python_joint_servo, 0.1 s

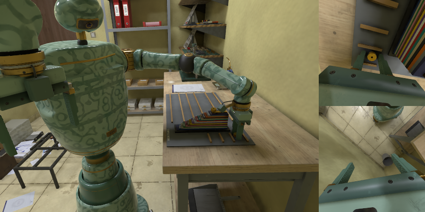R joints 135 67 -100 113 164 -135 99, 386 -334 283, 0 0 -100, 0 100 0, 110. L joints 95 26 -107 48 128 -91 81, 628 277 24, -1 0 -100, -55 84 0, 38. Torso joints 335. Base. Camera 753 -461 463, -53 75 -40, 82 56 -5
right.servo_j([2.348, 1.177, -1.754, 1.979, 2.859, -2.363, 1.722])
right.gripper.move(0.110)
left.servo_j([1.662, 0.449, -1.863, 0.838, 2.230, -1.587, 1.417])
left.gripper.move(0.038)
torso.move(0.335)
base.move(0.000, 0.000, 0.000)

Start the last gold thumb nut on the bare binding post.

left.servo_j([1.664, 0.452, -1.864, 0.845, 2.229, -1.586, 1.420])
